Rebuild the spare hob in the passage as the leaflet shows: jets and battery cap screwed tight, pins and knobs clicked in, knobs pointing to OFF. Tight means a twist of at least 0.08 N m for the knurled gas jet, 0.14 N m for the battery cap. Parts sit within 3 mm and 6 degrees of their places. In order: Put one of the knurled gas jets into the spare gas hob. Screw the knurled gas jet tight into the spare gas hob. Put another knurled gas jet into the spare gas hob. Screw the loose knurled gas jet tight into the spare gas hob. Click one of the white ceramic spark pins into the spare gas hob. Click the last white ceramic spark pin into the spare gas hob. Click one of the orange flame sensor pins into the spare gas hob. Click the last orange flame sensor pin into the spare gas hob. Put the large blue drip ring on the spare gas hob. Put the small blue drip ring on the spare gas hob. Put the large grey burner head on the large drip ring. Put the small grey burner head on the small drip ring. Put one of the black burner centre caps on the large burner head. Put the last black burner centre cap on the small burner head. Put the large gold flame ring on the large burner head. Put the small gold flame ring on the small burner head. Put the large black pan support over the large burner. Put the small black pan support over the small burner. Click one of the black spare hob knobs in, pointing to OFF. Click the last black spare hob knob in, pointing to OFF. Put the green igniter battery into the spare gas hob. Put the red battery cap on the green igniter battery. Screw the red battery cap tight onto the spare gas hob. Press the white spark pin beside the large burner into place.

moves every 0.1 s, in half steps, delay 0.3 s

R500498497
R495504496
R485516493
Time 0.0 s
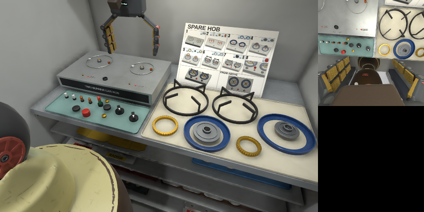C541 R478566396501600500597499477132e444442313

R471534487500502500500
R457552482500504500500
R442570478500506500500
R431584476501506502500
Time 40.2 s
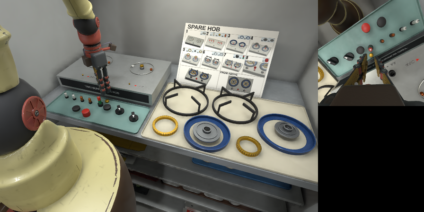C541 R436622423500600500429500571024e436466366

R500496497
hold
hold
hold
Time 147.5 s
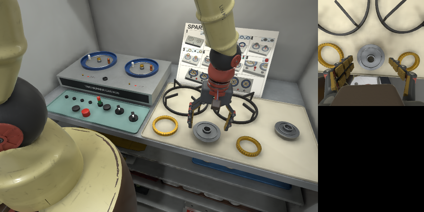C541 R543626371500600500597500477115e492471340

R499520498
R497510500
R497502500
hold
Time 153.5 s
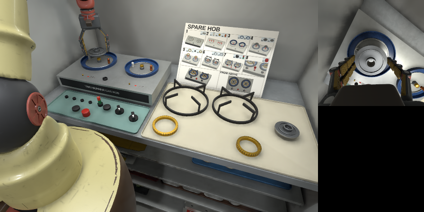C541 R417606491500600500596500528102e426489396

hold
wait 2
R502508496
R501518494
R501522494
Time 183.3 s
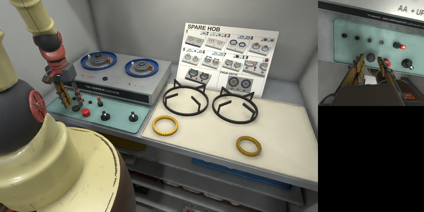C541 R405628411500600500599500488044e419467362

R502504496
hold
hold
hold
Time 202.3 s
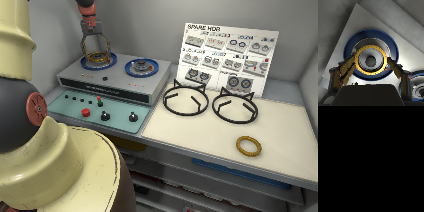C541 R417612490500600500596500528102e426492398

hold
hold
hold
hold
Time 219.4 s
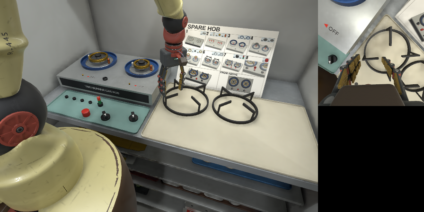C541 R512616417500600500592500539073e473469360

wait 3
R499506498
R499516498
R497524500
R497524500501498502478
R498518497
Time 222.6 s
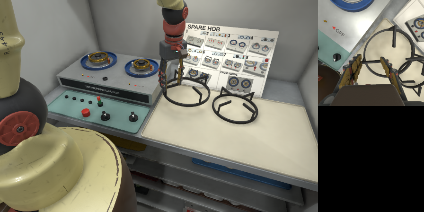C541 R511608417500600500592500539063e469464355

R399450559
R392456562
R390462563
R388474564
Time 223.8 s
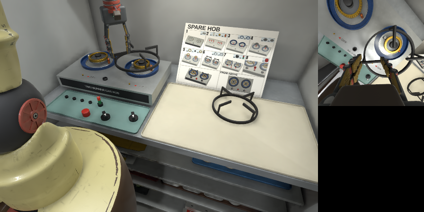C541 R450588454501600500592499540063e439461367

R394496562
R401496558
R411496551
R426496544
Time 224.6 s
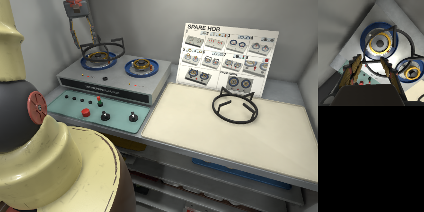C541 R409588477501600500592499540063e423473382

R483502510
hold
R499492498
hold
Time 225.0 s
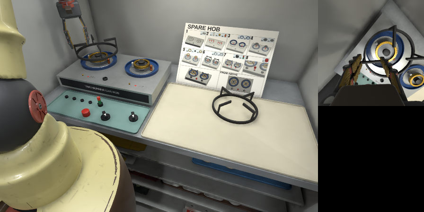C541 R399591483502600501591498540063e418479388

hold
hold
hold
hold
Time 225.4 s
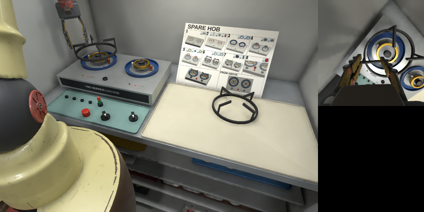C541 R399591483501600501591498540063e418479387

R505492496
hold
R505492496
hold
R502492496
hold
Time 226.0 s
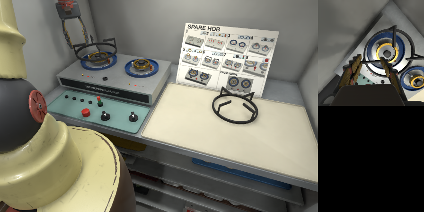C541 R399591483501600501591498540063e418479387

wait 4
R502504499
R503516500503502498500
R502526499
R502528496
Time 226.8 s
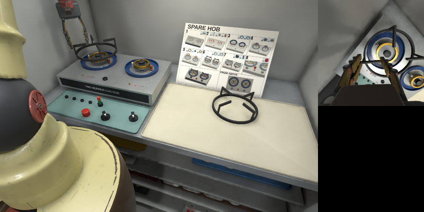C541 R399591483501600501591498540063e418479387

R502526496
R502520496
R503514498
R503510498
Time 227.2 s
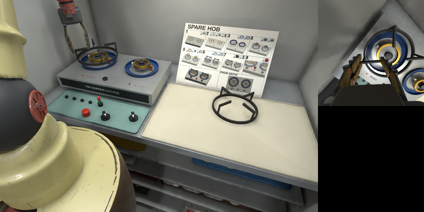C541 R399599484501600502592498540063e418482389

R502508496
R500508497
R500508497
R500506497
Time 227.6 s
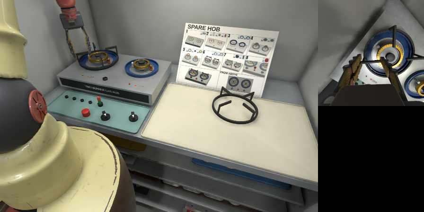C541 R399602484501600502592498540063e418483390

R502500496
R502498496
hold
hold
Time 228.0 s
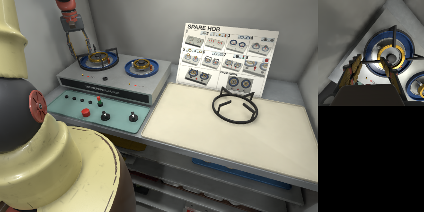C541 R399605484502600502592498540063e417485391

R502498496498500501510
R502496496
R502494496
hold
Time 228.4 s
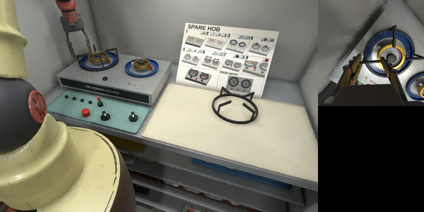C541 R399605484501600502592498540063e417485391

hold
hold
hold
hold
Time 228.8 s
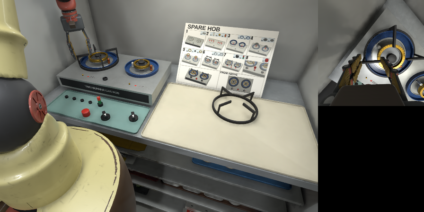C541 R399605484501600501592498540067e417485391

R502482499
R505466496
R522454486
R547456473
R580468461
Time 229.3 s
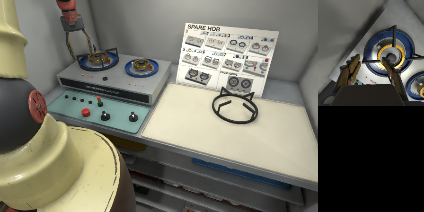C541 R399604484501600501592498540073e417485391

R604486449
R618498441
R621496439
R621496439
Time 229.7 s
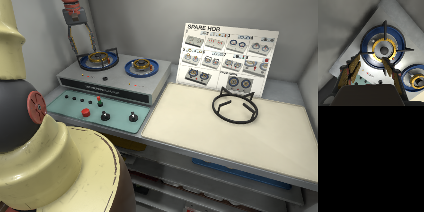C541 R408596479501600502592498540073e423477386

R621496439
R621500439
R622504440
R621508439
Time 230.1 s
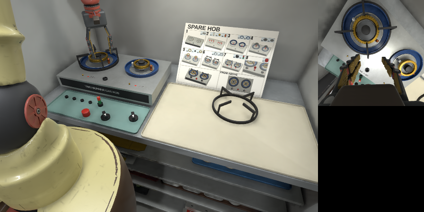C541 R434596467500600502592499540073e434469377

R622510440
R621512439
R623514437
R622514440500500500500
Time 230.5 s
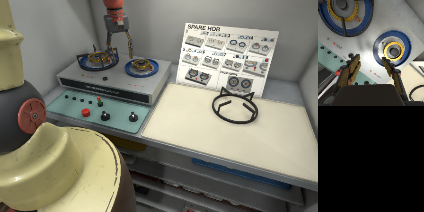C541 R462598453500600502592499540073e448465369

R622516440
R622518440
R620520440
R621518441
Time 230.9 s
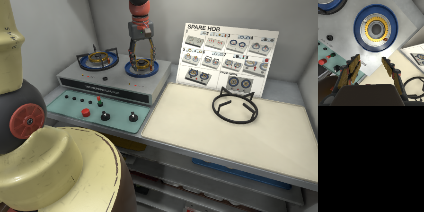C541 R488601440499600502592500540073e460465364

R621518441
R621518441
R620520440
R621518441499502498500
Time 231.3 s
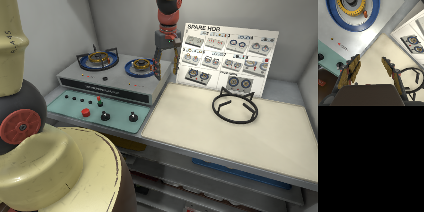C541 R510605430499600501592500540073e470467361

R618518441
R615518443
R610518447
R594516456
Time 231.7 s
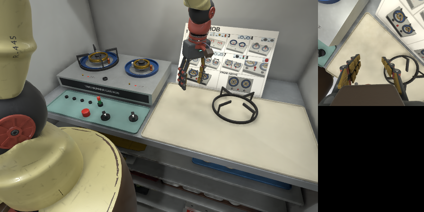C541 R536610417499600501592501540073e483471358

R574512463
R550508473
R533504484
R515500494
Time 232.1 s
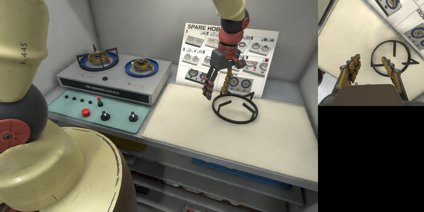C541 R561615405499600501592501539073e499480354

R503498498
hold
hold
hold
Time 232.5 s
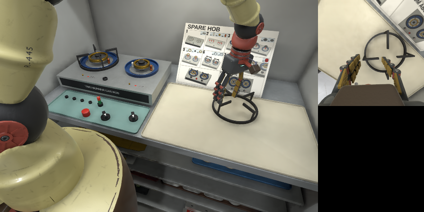C541 R568616402499600501592500539073e501481353

hold
R494496499
R493496500
hold
hold
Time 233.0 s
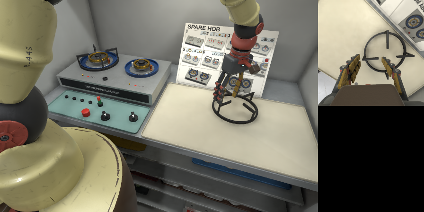C541 R567616402500600501592500539073e501481353

hold
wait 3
R499506498
R498516497499500498500
R498524497
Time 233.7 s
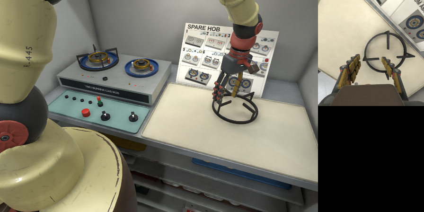C541 R567616402500600501592500539073e501481353

R499522498500500500478
R499518498
R498510497
R496502498
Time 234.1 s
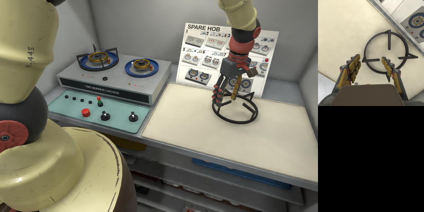C541 R567621402500600500592500539073e502484355

hold
hold
hold
hold
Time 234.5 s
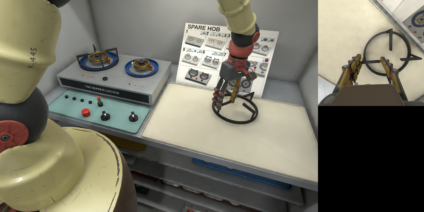C541 R567623402500600500592500539063e503485355

hold
R499484498
R499474498
R500468500
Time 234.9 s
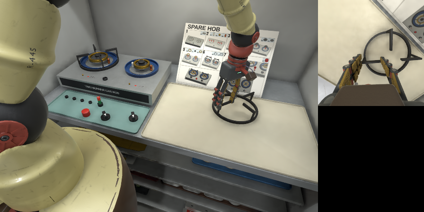C541 R567623402500600500592500539063e503485355

R500470500
R497476500
R497484500502500496500
hold
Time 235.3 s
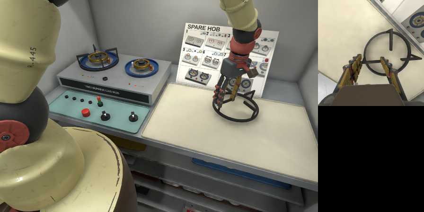C541 R567619402499600500592501539062e502483354

hold
R496484501
R490476503
R474470512
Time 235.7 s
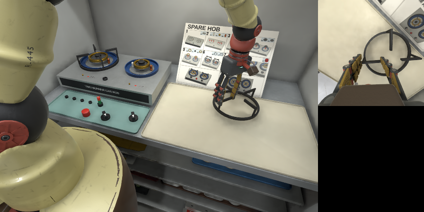C541 R567618402500600500592500539062e501482354

R457474522
R442474533500498497500
R433470537
R420466543
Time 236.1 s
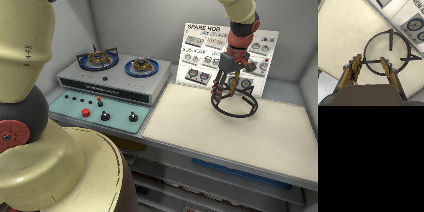C541 R562614405500600500592500539062e497479354

R409462549
R398458557
R392456562
R387454563
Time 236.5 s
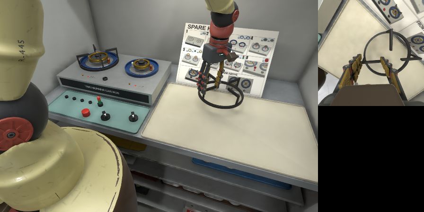C541 R546609414500600500592500539062e487473357

R387454563
R387454563
R387454563
R387454563
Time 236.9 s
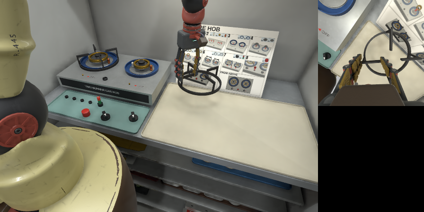C541 R523600428501600500592499539062e474467360

R386456564
R386462564
R388468564
R397480558
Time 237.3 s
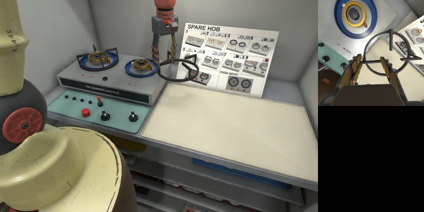C541 R499592441501600500592500539062e462463363

R406490554
R420496546501500502500
R431498541
R445502530
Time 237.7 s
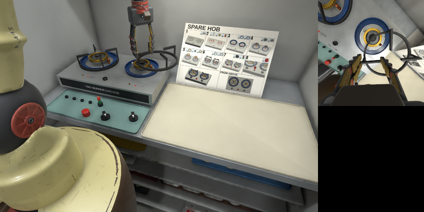C541 R479589452501600500592499539062e454463366

R458506524
R472504516
R480500510
R491496504
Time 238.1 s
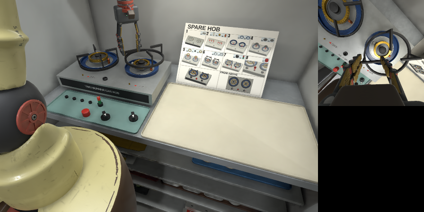C541 R465590461500600500592501539062e449466372

hold
hold
hold
hold
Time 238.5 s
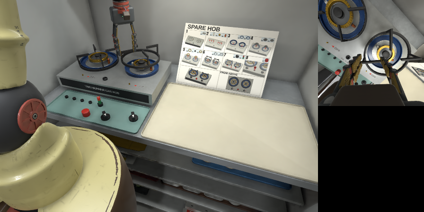C541 R461591463499600500592501539062e447467374

hold
R505494496
hold
hold
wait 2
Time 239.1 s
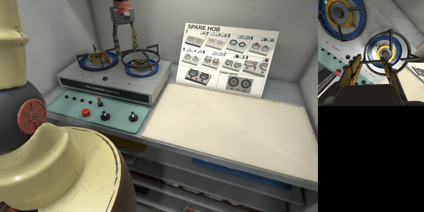C541 R462591463499600500592501539062e447467374

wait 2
R503504498
R503516498
R503526498
R503528498
R502526496
